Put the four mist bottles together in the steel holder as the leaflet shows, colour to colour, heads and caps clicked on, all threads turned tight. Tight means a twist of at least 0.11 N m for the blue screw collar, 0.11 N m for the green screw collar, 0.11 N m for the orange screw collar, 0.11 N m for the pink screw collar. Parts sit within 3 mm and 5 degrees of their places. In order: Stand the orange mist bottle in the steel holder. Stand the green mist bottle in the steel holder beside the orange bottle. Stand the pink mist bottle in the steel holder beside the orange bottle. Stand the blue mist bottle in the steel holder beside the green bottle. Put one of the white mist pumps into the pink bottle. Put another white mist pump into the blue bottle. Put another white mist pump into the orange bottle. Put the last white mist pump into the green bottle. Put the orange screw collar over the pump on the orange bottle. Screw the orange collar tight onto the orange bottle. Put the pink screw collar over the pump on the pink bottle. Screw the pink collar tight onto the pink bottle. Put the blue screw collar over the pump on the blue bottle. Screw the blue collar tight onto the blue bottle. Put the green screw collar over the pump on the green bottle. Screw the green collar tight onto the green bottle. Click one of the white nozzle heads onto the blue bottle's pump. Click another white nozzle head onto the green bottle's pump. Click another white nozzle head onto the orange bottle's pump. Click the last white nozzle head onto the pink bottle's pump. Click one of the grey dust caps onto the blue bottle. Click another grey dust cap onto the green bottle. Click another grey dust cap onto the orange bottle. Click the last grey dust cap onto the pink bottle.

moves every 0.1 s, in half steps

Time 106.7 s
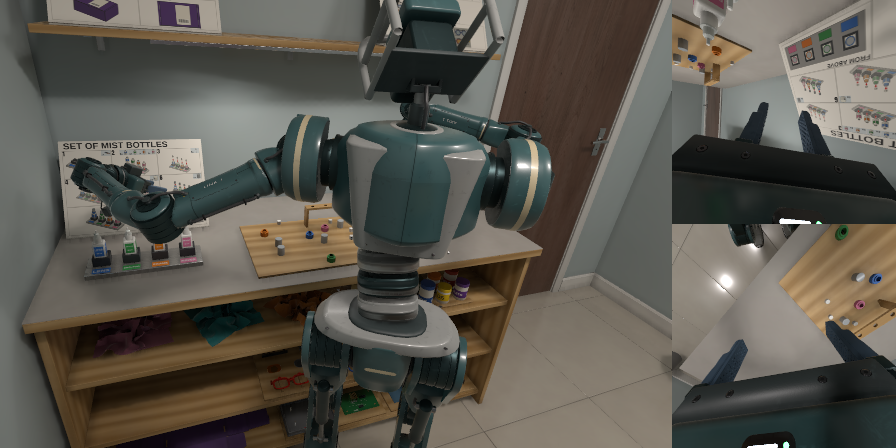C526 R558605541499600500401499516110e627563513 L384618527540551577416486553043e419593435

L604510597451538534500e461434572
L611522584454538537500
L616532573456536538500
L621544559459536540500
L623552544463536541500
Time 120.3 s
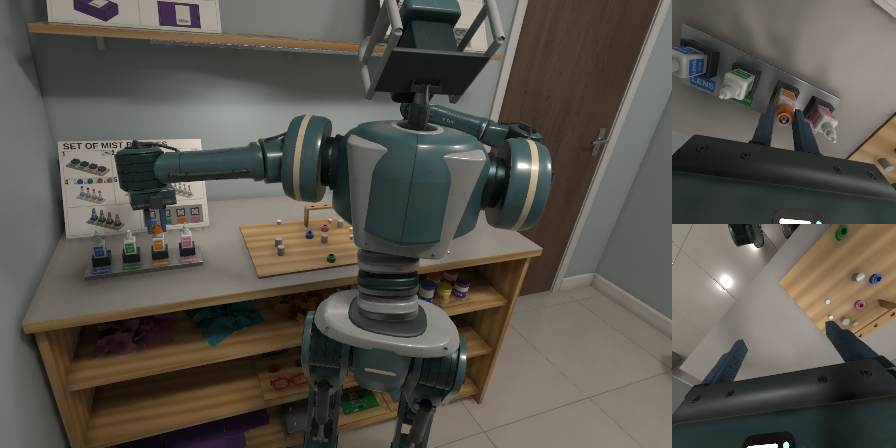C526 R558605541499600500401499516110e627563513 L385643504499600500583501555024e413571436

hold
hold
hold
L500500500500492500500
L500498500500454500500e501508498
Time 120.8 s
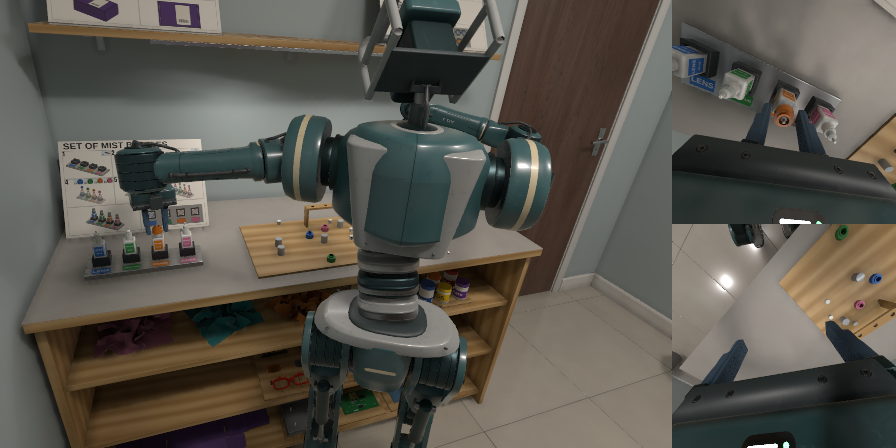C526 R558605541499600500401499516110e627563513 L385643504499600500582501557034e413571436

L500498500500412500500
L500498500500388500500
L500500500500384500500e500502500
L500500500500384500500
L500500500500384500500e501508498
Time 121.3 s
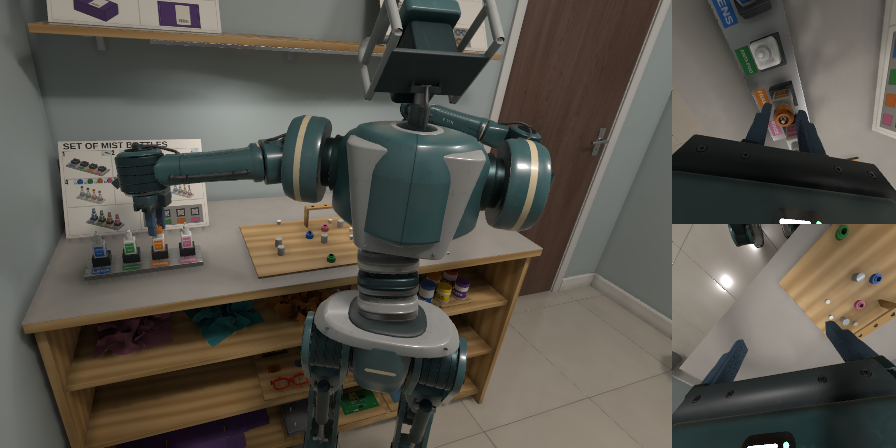C526 R558605541499600500401499517110e627563513 L385643504500600500504500600034e414572436

L500500500500386500500
L500500500500386500500e501508498
L500500500500384500500
L500500500500386500500
L500500500500386500500e501508502
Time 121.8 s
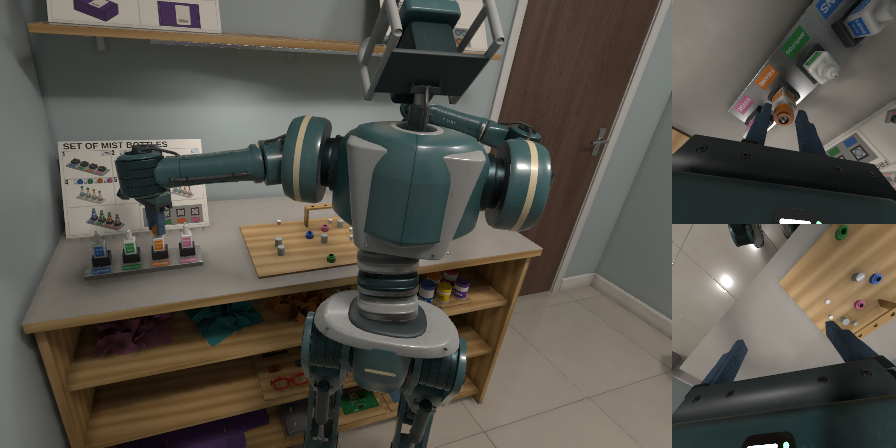C526 R558605541499600500401499516110e627563513 L385643504500600500416500554034e414573436

L500500500500384500500
L500500500500384500500
L500500500500386500500e500504500
L501500502500386500500
L500500500500386500500e501510502
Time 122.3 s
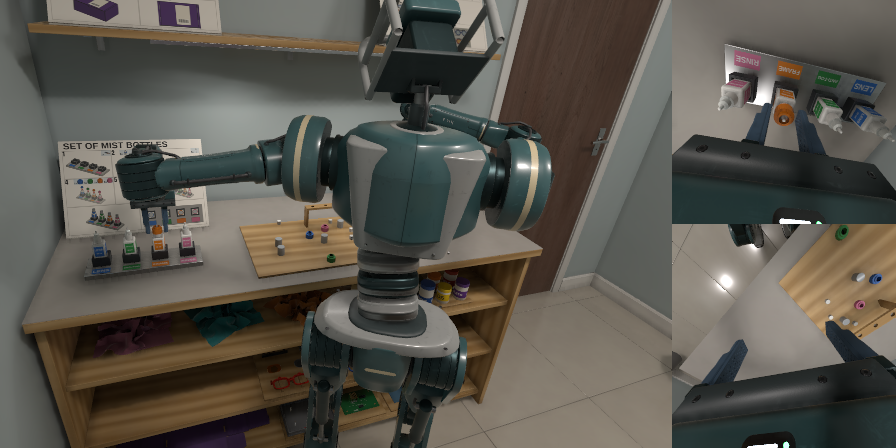C526 R558605541499600500401499516110e627563513 L385643504500600500411499454034e414575436

L500500500500384500500
L500500500500384500500
L500500500500386500500e501508498
L500500500500386500500
L500500500500386500500
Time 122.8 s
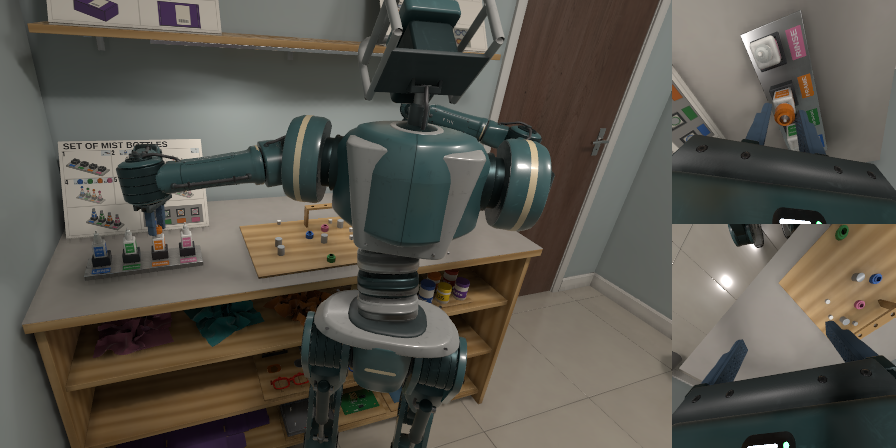C526 R558605541499600500401499517110e627563513 L385643504500600499495499400034e414576436

L500500500500392500500e502510499
L500500500500430500500
hold
L499500498500496500500
L500500500501500502479
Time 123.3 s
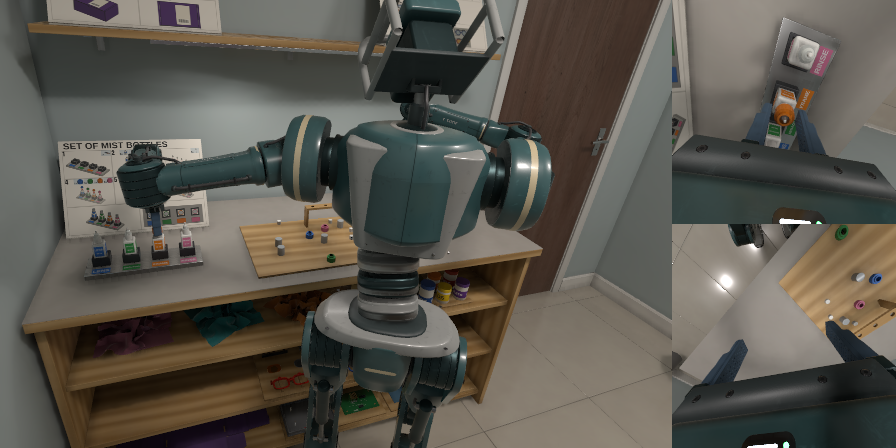C526 R558605541499600500401499516110e627563513 L385643504500600499545499411034e414578436

hold
hold
hold
L500500500499508498500
L500500500499546498500
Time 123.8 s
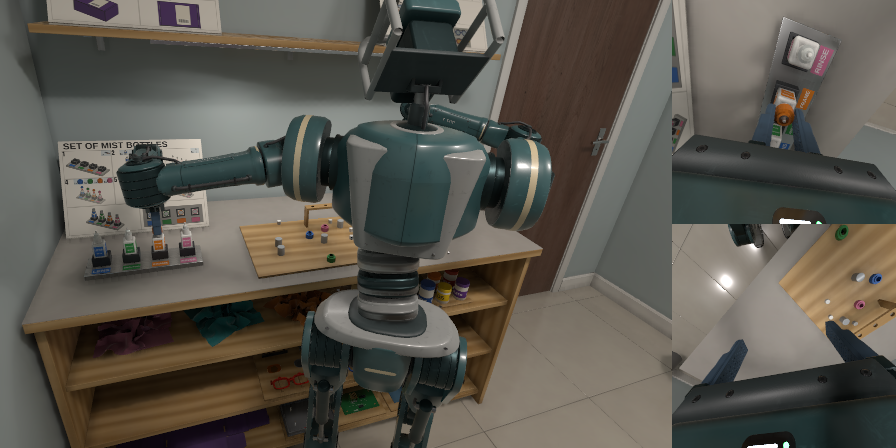C526 R558605541499600500401499516110e627563513 L385643504500600499543500410025e414578436

L500502500500588500500
L500502500500610500500e499494502
L500502500500614500500
L500502500500614500500e500498500
L500502500500616500500
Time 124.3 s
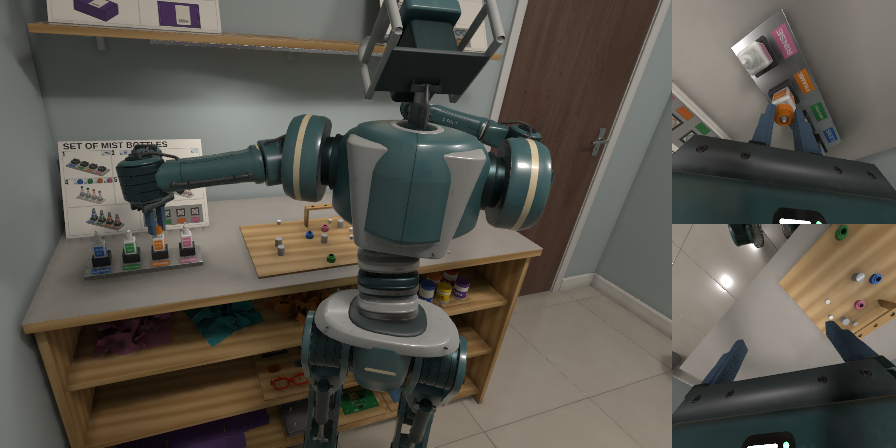C526 R558605541499600500401499516110e627563513 L385643504500600500454500411025e414576436

L500502500500616500500
L500502500500616500500e499496502
L500502500500616500500
L500502500500616500500
L500502500500614500500e499496502
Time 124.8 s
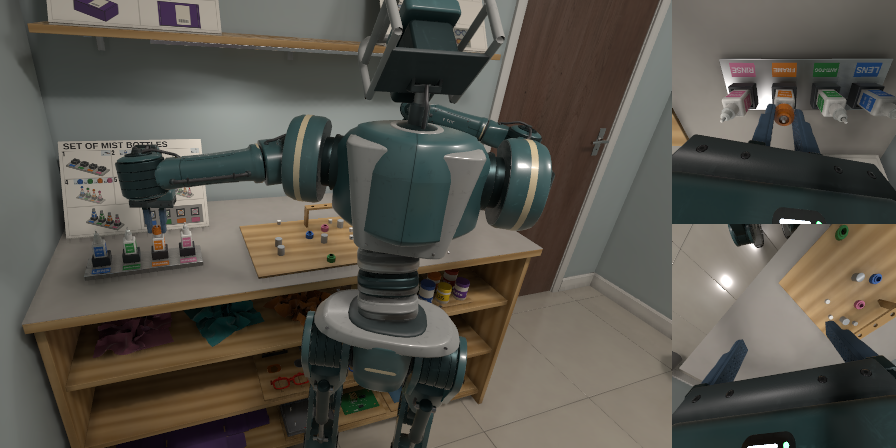C526 R558605541499600500401499516110e627563513 L385643504500600500400500495025e414574436

L500502500500616500500
L500502500500616500500e500500500
L500502500500616500500
L500502500500614500500
L500502500500614500500e500498500
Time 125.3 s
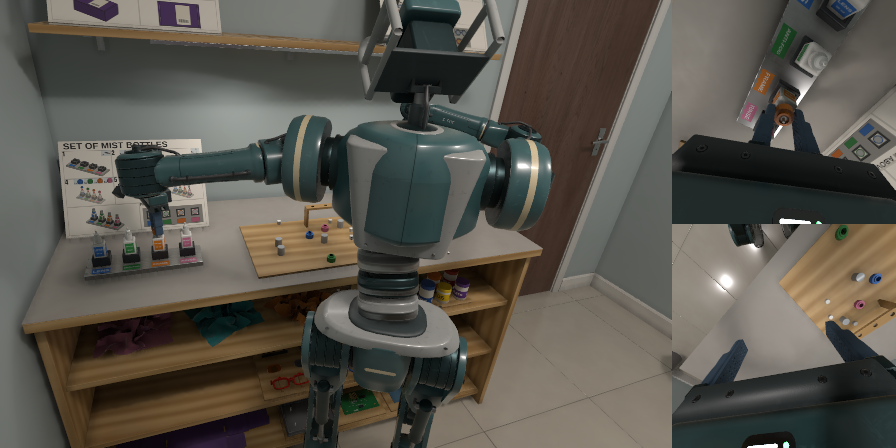C526 R558605541499600500401499517110e627563513 L385643504500600499446501584025e414573436

L500502500500614500500
L500502500502614499500
L500502500502614499500e499498502
L501502502500616500500
L501502502500616500500e500500500
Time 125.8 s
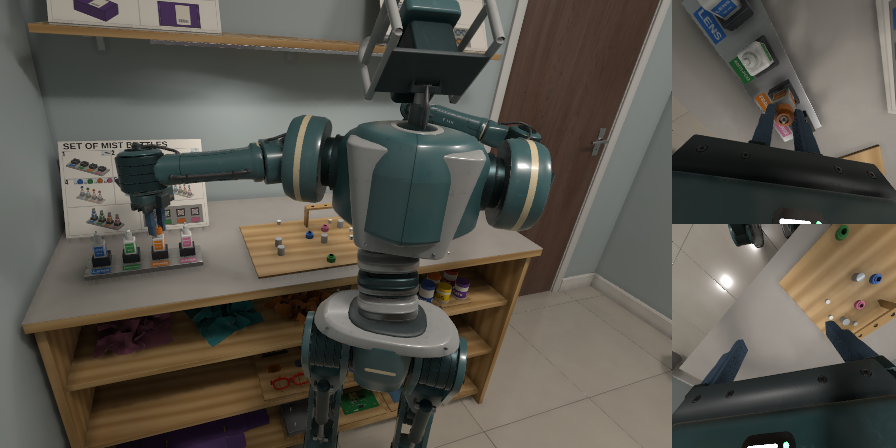C526 R558605541499600500401499516110e627563513 L385643504500600499545501589025e413572437

L500502500500608500500
L500502500502570499500
hold
hold
hold
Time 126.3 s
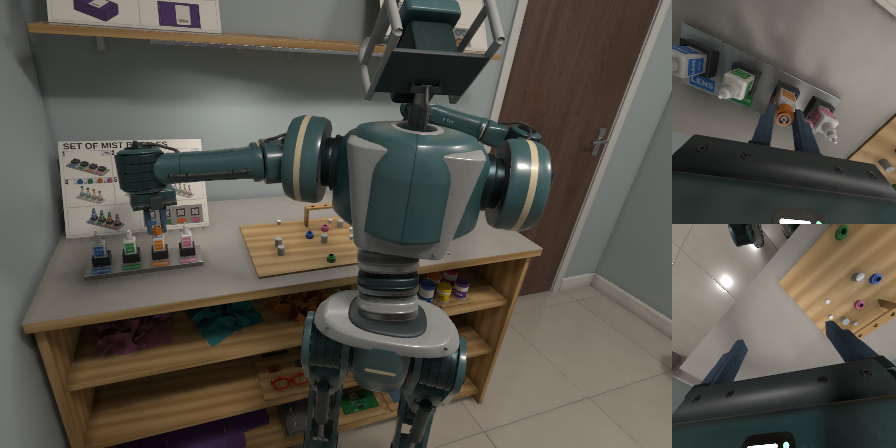C526 R558605541499600500401499517110e627563513 L385643504499600500583501555025e413571436

L501502502500500500510
L501502502500500500509
hold
hold
L500500500500474500500
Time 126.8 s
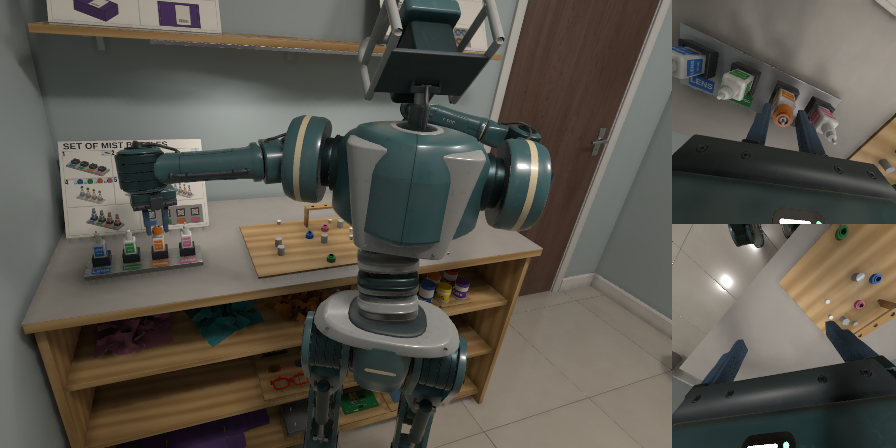C526 R558605541499600500401499516110e627563513 L385644504499600500583501556034e413571437

L500498500500430500500e501506498
L500498500500398500500
L499500498500386500500
L499500498500386500500e500504500
L500500500500386500500
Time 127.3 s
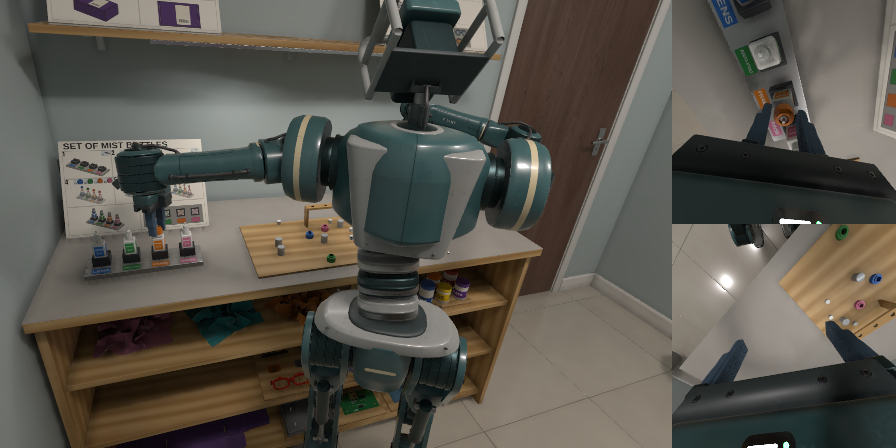C526 R558605541499600500401499516110e627563513 L385643504500600500504500600034e413572436

L500500500500384500500e501506498
L500500500500386500500
L500500500500384500500e501506498
L500500500500386500500
L500500500500386500500e501506498
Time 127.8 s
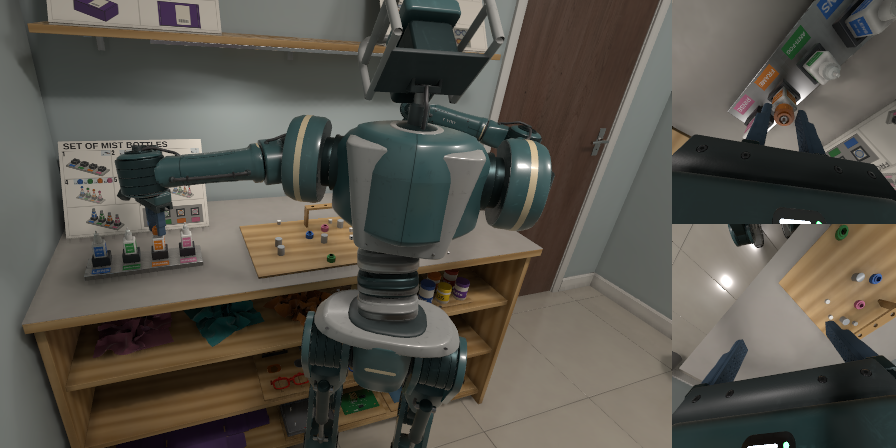C526 R558605541499600500401499516110e627563513 L385643504500600500416500553034e414573436

L500500500500386500500
L500500500500386500500e501508498
L498500501500386500500
L500500500500384500500e501506498
L500500500500384500500
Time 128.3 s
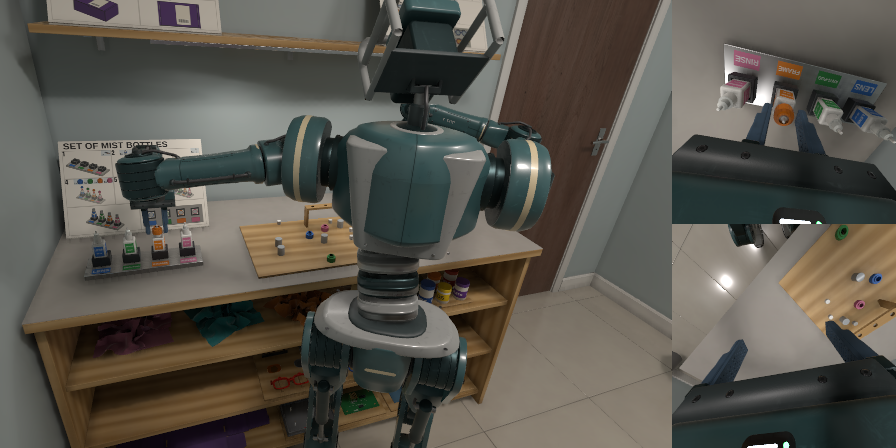C526 R558605541499600500401499517110e627563513 L385643504500600500411499454034e414574436

L500500500500386500500e501508502
L500500500500386500500
L500500500500384500500e501510502
L500500500500384500500
L500500500500386500500
